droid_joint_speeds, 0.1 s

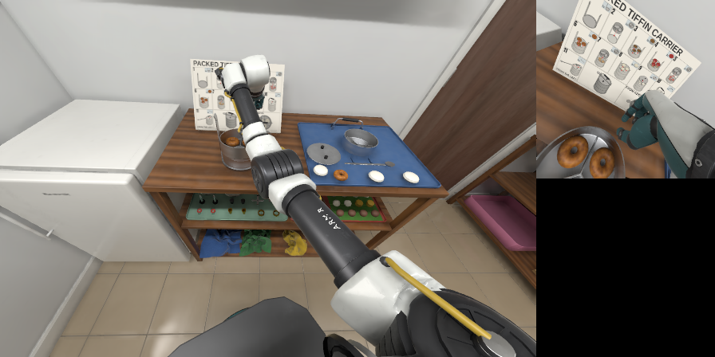R joints 80 1 44 -10 -80 25, 763 -262 147, 4 10 -99, 91 -42 -1, 4, tips 15 33 124, 16 61 125, 6 43 74, -10 40 66, -21 39 59. Torso joints 233. Base. Head -25 40. Camera 138 -39 507, 60 -32 -74, -42 -91 6

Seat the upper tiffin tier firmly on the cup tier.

[-0.14, -0.14, 0.18, -0.08, -0.02, 0.05, 0.90, 0.000, 0.000, 0.000, 0.000, 0.000, 0.000, 0.000, 0.000, 0.000, 0.000, 0.000, 0.000, 0.000, 0.000, 0.000, 0.000, 0.000, 0.000, 0.00, 0.00, 0.00]
